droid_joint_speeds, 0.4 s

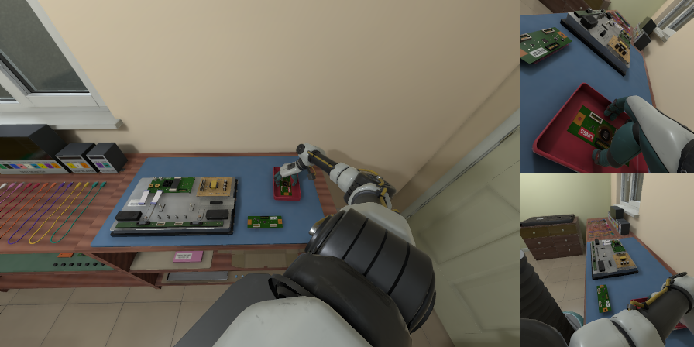R joints 0 60 67 97 -60 -73, 361 -575 29, 4 -5 -100, 78 63 0, 64, tips 15 7 124, 24 87 125, 6 86 126, -10 41 62, -22 40 56. Torso joints 409. Base. Head -46 46. Camera 51 -65 713, 48 -50 -72, -72 -70 0

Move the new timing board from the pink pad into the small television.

[-0.43, 0.36, 0.68, 0.02, 0.50, 0.81, 0.34, 0.000, 0.000, 0.000, 0.000, -0.002, 0.000, 0.000, 0.000, 0.000, 0.000, 0.001, 0.006, -0.001, 0.001, 0.002, 0.000, 0.000, 0.000, 0.000, 0.00, 0.00]
